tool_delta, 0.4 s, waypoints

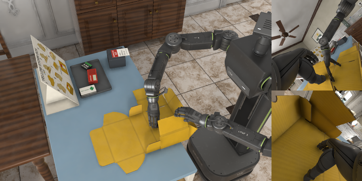R 97 1210 875, -1 100 3, 11 3 -99, 81, tips 13 -11 103, 18 89 104, 4 90 105, -10 90 102, -24 88 86. L 218 1078 797, -55 77 33, 66 64 -40, 48, tips 12 -9 104, 18 -69 105, 3 -70 105, -10 -70 102, -23 -72 92. Base. Camera 2046, -1 74 67, 100 1 0

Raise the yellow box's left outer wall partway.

R503499511505501499500t500500500i500500500m503495502r500500500l500500500 L509498519501500500499t502499500m500499500r500499500l500500500 B500500500
